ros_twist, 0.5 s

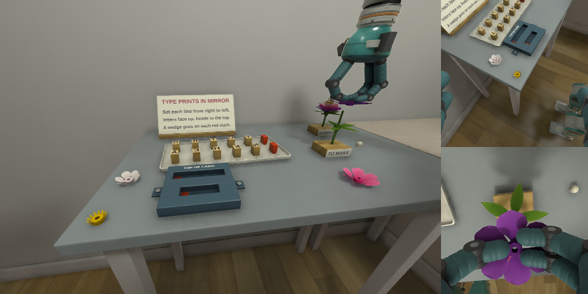R 476 -432 136, 0 1 -100, -22 -98 -1, 7, tips 0 -13 130, 12 10 130, -12 13 131. L 362 234 241, 28 -68 -67, -95 -32 -7, 126, tips 0 75 145, 12 -74 147, -12 -74 147. Base. Head -17 26. Camera 194 -27 208, 86 -26 -44, -29 -96 0

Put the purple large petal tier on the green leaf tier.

right_twist: {linear: {x: 0.018, y: -0.004, z: -0.025}, angular: {x: 0.01, y: 0.00, z: -0.02}}
right_gripper: {position: 0.004}
right_thumb: {thumb_x: 0.000, thumb_y: 0.000, thumb_z: 0.000}
right_index: {index_x: 0.000, index_y: 0.000, index_z: 0.000}
right_middle: {middle_x: 0.000, middle_y: 0.000, middle_z: 0.000}
left_twist: {linear: {x: 0.000, y: 0.000, z: 0.000}, angular: {x: 0.00, y: 0.00, z: 0.00}}
left_gripper: {position: 0.126}
left_thumb: {thumb_x: 0.000, thumb_y: 0.000, thumb_z: 0.000}
left_index: {index_x: 0.000, index_y: 0.000, index_z: 0.000}
left_middle: {middle_x: 0.000, middle_y: 0.000, middle_z: 0.000}
cmd_vel: {linear: {x: 0.000, y: 0.000}, angular: {z: 0.000}}
head: {pan: 0.00, tilt: 0.00}
